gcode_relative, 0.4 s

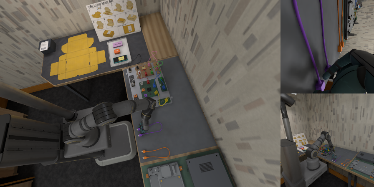R 382 -25 12, -64 -3 -77, 5 -100 0, 14, tips 13 21 104, 13 58 105, 5 37 62. Base. Camera 464 -167 903, -3 41 -91, 97 -21 -12

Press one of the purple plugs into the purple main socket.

G91 G1 X0.0 Y0.0 Z0.0 A0.0 B0.0 C0.0 S5.4
M100 (thumb) 0.2 4.6 0.1
M100 (index) 0.1 -4.5 0.1
